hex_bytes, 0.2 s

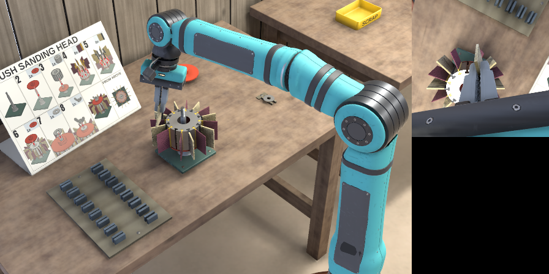R -147 1001 1290, -15 98 -14, -97 -13 20, 3. Camera 2025, -2 65 76, 100 3 0

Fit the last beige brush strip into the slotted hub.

79974289C7B27DC96EFED
